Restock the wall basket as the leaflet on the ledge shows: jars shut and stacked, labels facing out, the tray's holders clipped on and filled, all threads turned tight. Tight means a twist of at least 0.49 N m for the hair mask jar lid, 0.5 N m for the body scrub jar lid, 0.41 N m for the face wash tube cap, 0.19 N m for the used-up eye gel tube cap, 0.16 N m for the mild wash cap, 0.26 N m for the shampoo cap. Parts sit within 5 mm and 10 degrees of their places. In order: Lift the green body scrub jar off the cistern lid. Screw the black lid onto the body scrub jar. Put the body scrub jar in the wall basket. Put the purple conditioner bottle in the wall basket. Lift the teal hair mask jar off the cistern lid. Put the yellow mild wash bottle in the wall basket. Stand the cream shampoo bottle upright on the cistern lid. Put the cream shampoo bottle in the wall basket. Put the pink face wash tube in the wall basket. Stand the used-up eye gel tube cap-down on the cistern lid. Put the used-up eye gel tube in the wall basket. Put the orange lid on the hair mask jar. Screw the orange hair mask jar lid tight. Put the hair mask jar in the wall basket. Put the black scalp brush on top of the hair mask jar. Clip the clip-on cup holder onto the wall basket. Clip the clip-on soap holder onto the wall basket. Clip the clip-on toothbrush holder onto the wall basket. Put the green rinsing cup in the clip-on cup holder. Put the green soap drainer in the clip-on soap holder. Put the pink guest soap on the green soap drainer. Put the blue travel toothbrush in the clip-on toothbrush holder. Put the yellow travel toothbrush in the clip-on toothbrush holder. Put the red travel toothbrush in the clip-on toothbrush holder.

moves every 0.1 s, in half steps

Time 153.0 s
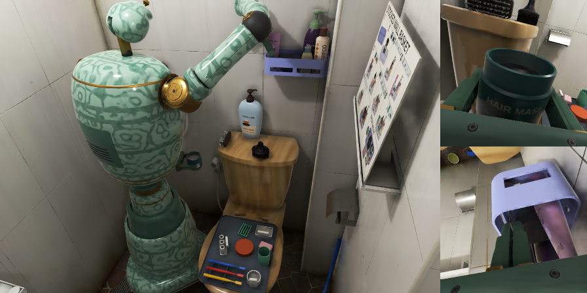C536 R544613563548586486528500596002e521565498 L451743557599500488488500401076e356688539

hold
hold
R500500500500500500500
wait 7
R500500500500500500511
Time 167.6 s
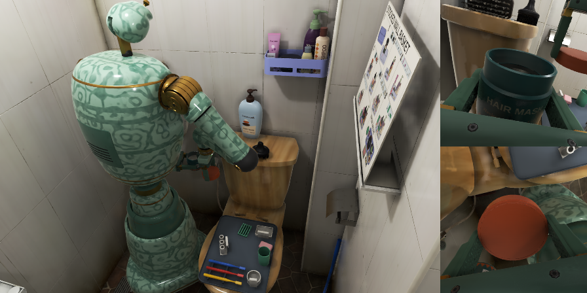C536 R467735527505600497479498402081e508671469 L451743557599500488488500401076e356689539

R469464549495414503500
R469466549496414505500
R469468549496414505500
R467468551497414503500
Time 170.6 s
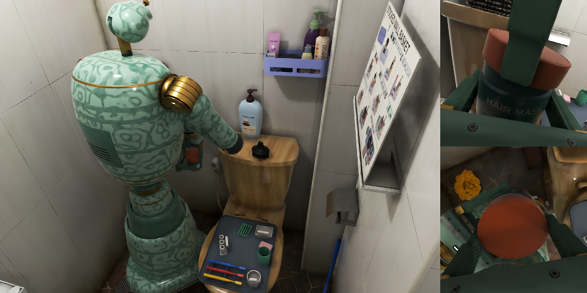C536 R445734557500600502592501460082e496678504 L451744557599500487487498401076e357689539

hold
hold
R506506500501500496500
hold
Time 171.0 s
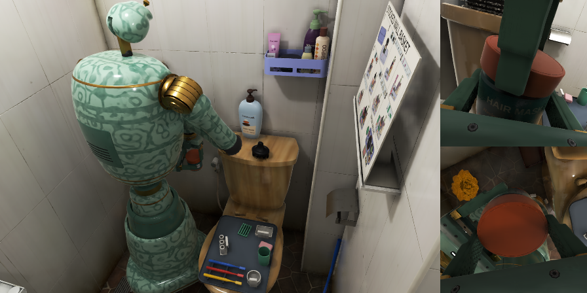C536 R446736557501600500591499457082e495678504 L451744557599501488488501401076e356689539

R504504501
R502496501
R502488501
R502478501
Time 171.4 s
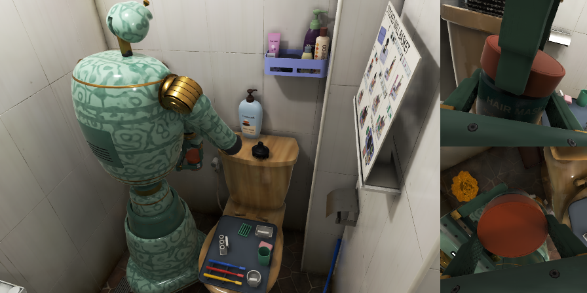C536 R446735557502600500590499457081e495678504 L451743557599500488488500401076e356689539

R502472501
R502472501
R500478500
R500486500
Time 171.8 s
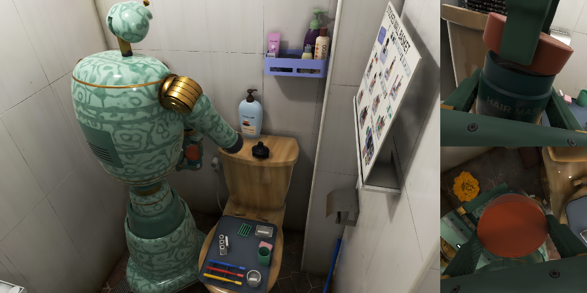C536 R446730557502600501590499457081e497677505 L451743557599500488488500401076e356689539

hold
hold
hold
R498500499500490500500
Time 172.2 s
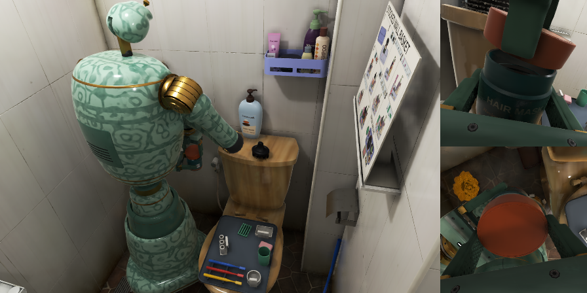C536 R446729557502600501591498458081e497677505 L451743557599500488488500401076e356689539

R498500499500476500500
R500500500500456500500
R502498501500438500500
R502498501498428499500
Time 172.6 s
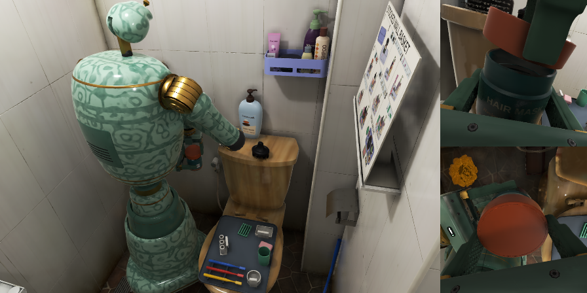C536 R446729557502600501599498487081e499675507 L451743557599500488488500401076e356689539

R501498498498424499500
R501500498498422499500e510490507
R500500500500422500500
R502500501500432500500
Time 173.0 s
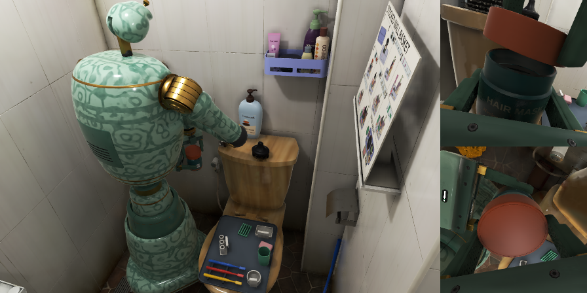C536 R446729557502600502590497543081e501673509 L451743557599500488488500401076e356688539

R502498501498444499500
R500498500498460499500
R498498499500476500500
R500498500500490500500
